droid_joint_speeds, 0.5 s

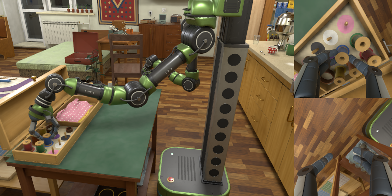R joints 26 -10 125 -14 -77 -159, 399 -405 709, 0 0 -100, -67 74 -1, 50, tips 0 -34 146, 12 32 147, -12 33 147. L joints 26 45 66 -13 -73 -161, 695 543 827, 0 0 -100, 70 72 0, 23, tips 0 20 145, 12 -21 146, -12 -19 146. Torso joints 459. Base. Camera 172 1264 1371, 12 -90 -42, -99 -14 1

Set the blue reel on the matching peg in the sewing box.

[0.00, 0.00, 0.00, 0.00, 0.00, 0.00, 0.60, 0.000, 0.000, 0.000, 0.000, 0.000, 0.000, 0.000, 0.000, 0.000, 0.00, 0.00, 0.00, 0.00, 0.00, 0.00, 0.80, 0.000, 0.018, 0.006, 0.000, -0.015, 0.003, 0.000, -0.013, 0.003, 0.000, 0.000, 0.000, 0.000]
